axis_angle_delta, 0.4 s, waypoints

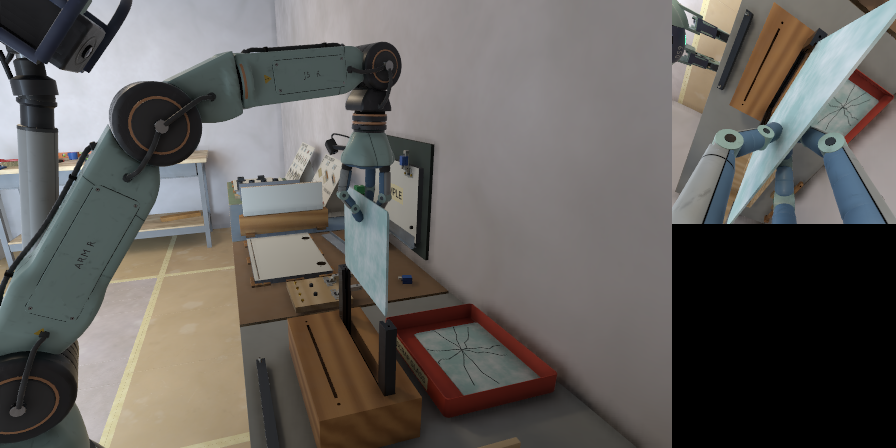R 484 117 1170, -4 1 -100, 100 0 -4, 0, tips 0 -10 146, 5 4 145, -6 4 145. Base. Camera 239 -539 1374, 26 92 -30, 96 -28 -2

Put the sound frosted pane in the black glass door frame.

position: -0.1 -0.1 -0.8; rotation: -0.62 -0.15 -0.77 0.5; gripper: 1.1; thumb: 0.0 1.7 -1.0; index: -2.0 -1.3 -1.7; middle: 2.0 -1.2 -1.6
base: -0.1 0.0 0.0
